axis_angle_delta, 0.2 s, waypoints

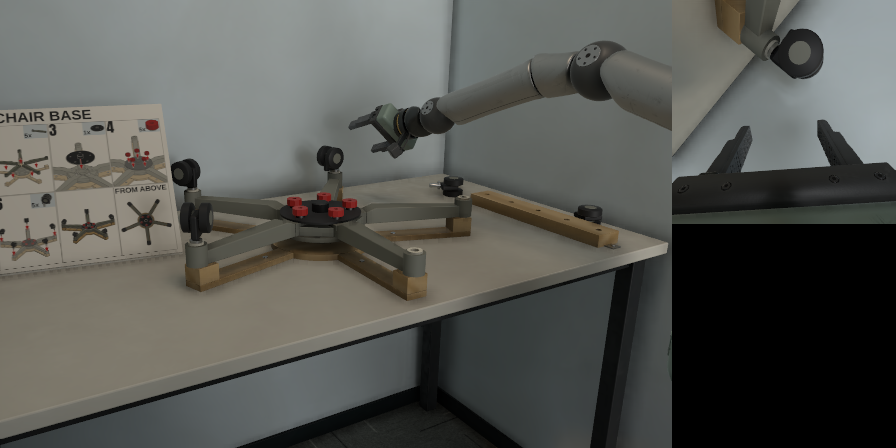R 886 -334 161, 93 -19 -32, 37 61 70, 74. Camera 75 974 427, 54 -79 -30, -82 -57 1

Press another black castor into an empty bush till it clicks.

position: -2.8 -2.8 -0.6; rotation: 0.93 0.01 -0.36 21.6
